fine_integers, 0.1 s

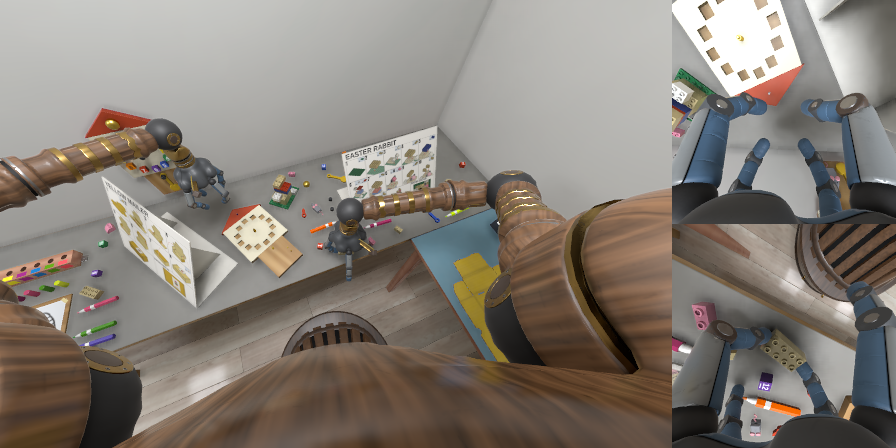R 444 -114 19, 0 0 -100, 11 99 0, 57, tips 0 -38 178, 117 0 177, 0 39 178, -116 0 176. L 693 361 158, 0 0 -100, -86 51 0, 73, tips 0 46 179, 46 0 179, 0 -46 179, -46 0 178. Base. Camera 102 -11 857, 48 -9 -87, -18 -98 0
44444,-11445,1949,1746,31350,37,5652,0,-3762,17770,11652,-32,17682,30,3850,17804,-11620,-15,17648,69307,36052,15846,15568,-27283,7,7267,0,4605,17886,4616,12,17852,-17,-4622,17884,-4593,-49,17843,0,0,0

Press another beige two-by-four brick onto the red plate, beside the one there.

44433,-11363,3157,1742,31351,31,4181,0,-1077,16349,11715,-31,17625,23,-158,15601,-11615,-15,17639,69297,36059,15866,15569,-27286,-1,7274,0,4632,17872,4646,12,17882,-41,-4595,17868,-4605,-49,17837,0,-1,0
